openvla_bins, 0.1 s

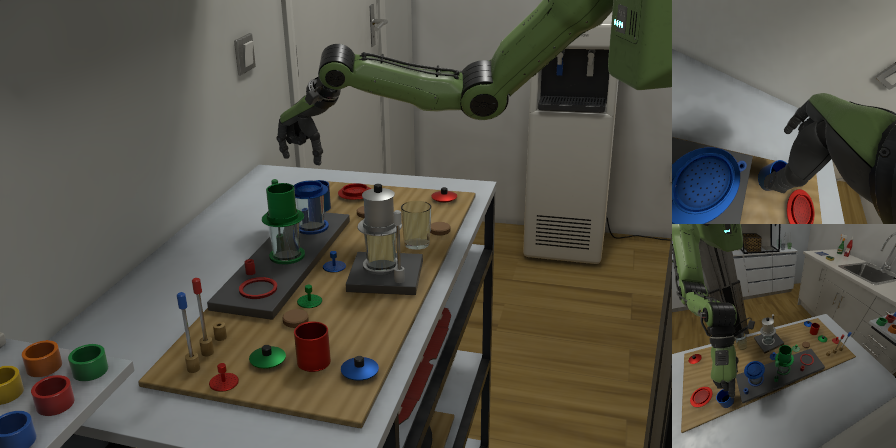R -73 -143 1624, 9 89 44, -80 -20 57, 46, tips 15 5 125, 15 88 126, 6 44 74, -10 40 66. Base. Camera 709, -6 -90 -42

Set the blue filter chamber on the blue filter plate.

133 134 140 128 136 131 122 128 128 128 128 128 128 128 128 128 128 128 128 128 128 128
